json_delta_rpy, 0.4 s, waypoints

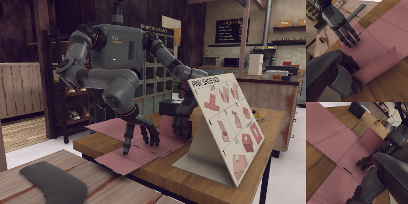R 592 -275 820, 2 -2 -100, -15 99 -2, 96, tips 17 -13 122, 29 106 123, 6 106 125, -18 107 121. L 610 -57 835, -3 13 -99, -16 98 13, 28, tips 16 -34 122, 26 -78 124, 6 -80 123, -15 -78 121. Base. Camera 1128 -697 1119, -72 66 -20, 67 74 1

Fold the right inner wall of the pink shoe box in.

{"right": {"position": {"x": -0.8, "y": -0.5, "z": -8.0}, "rotation": {"roll": -1.6, "pitch": 0.4, "yaw": 0.2}, "thumb": {"thumb_x": 0.0, "thumb_y": 0.4, "thumb_z": 0.1}, "index": {"index_x": 0.0, "index_y": -0.1, "index_z": 0.0}, "middle": {"middle_x": 0.0, "middle_y": 3.9, "middle_z": 0.0}, "ring": {"ring_x": 0.0, "ring_y": -0.1, "ring_z": 0.0}}, "left": {"position": {"x": 1.0, "y": -8.9, "z": -13.1}, "rotation": {"roll": 8.5, "pitch": 1.8, "yaw": -0.3}, "grip": 0.16, "thumb": {"thumb_x": 4.3, "thumb_y": -27.6, "thumb_z": -11.9}, "index": {"index_x": -0.6, "index_y": 14.1, "index_z": -2.6}, "middle": {"middle_x": 0.0, "middle_y": 6.3, "middle_z": -1.2}, "ring": {"ring_x": 0.0, "ring_y": 4.4, "ring_z": 0.0}}, "base": {"forward": 0.1, "left": 0.0, "turn_left": 0.0}}
